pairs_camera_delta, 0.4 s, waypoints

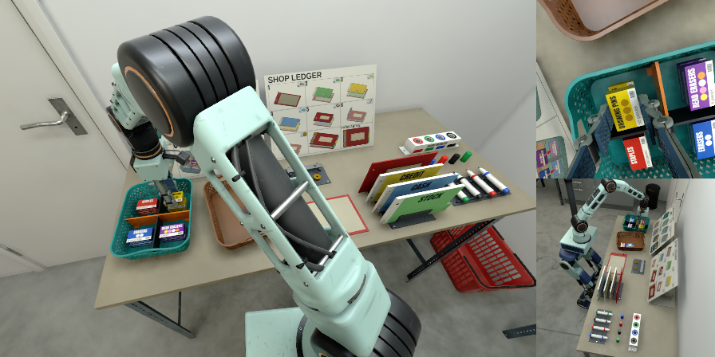R -291 53 695, 0 66 75, 18 74 -65, 37. Base. Camera 615, 0 -66 -75

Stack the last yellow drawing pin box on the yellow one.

position x=+0 y=+10 z=+12 rotation rx=+0.0 ry=-0.3 rz=+0.1 grip=-2 | base forward=+0 left=+0 turn_left=+0.0
